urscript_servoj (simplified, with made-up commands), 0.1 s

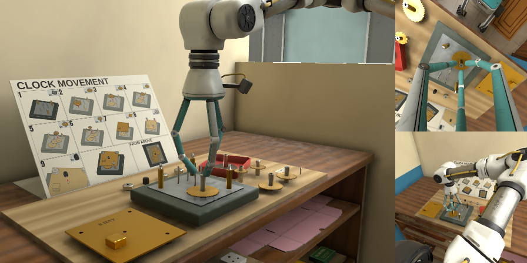R joints 123 21 -110 116 108 -71 -5, 511 21 96, 0 0 -100, -4 100 0, 23, tips 0 -18 200, 15 9 199, -15 9 200. Torso joints 257. Base. Camera 31 577 320, 65 -73 -20, -75 -67 0
servoj([2.1409, 0.3693, -1.9224, 2.0242, 1.8775, -1.2388, -0.0791])
rq_move(222)
set_thumb([0.000, -0.018, 0.200])
set_index([0.015, 0.009, 0.199])
set_middle([-0.015, 0.009, 0.200])
set_torso([0.257])
set_base([0.000, 0.000, 0.0000])

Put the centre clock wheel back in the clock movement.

servoj([2.1874, 0.3922, -1.8947, 2.0246, 1.9365, -1.2738, -0.0185])
rq_move(220)
set_index([0.016, 0.009, 0.199])
set_base([0.000, 0.000, 0.0002])
